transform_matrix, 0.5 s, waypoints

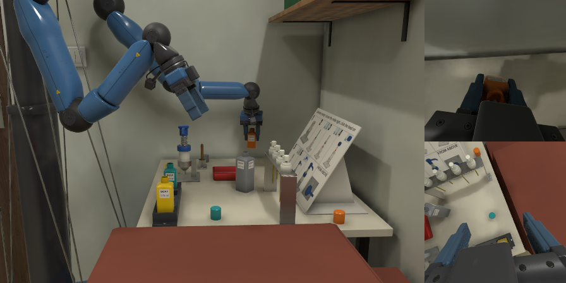R 541 -175 320, 50 5 -87, 9 -100 0, 94. L 584 505 113, -1 35 -94, 100 5 0, 40. Base. Camera 829 -1162 466, -24 95 -22, 97 25 -1
right matrix: 0.863 0.087 0.497 0.541 0.073 -0.996 0.046 -0.175 0.500 -0.004 -0.866 0.320; gripper: 0.094
left matrix: -0.043 0.999 -0.013 0.584 0.937 0.045 0.346 0.505 0.346 0.003 -0.938 0.113; gripper: 0.040
base: 0.000 0.000 0.000

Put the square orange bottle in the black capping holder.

right matrix: 0.864 0.087 0.497 0.541 0.073 -0.996 0.046 -0.175 0.499 -0.004 -0.867 0.380
left matrix: -0.043 0.999 -0.012 0.584 0.937 0.045 0.346 0.505 0.346 0.003 -0.938 0.173; gripper: 0.035
